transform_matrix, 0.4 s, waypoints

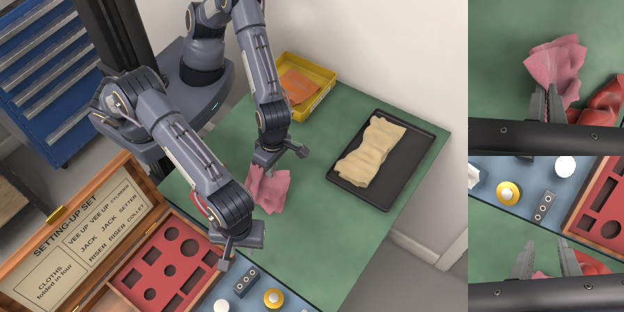R 609 -323 182, 0 0 -100, -87 -50 0, 30. L 506 -72 84, 0 -11 -99, 0 -99 11, 3. Camera 889 -548 1091, -41 38 -83, 78 62 -10
right matrix: 0.501 -0.866 -0.001 0.609 -0.866 -0.501 -0.002 -0.323 0.001 0.002 -1.000 0.182; gripper: 0.030
left matrix: 1.000 -0.003 0.003 0.506 -0.003 -0.994 -0.108 -0.072 0.004 0.108 -0.994 0.084; gripper: 0.003

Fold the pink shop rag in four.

left matrix: 1.000 -0.003 -0.003 0.506 -0.003 -0.993 -0.116 -0.072 -0.002 0.116 -0.993 0.089; gripper: 0.000
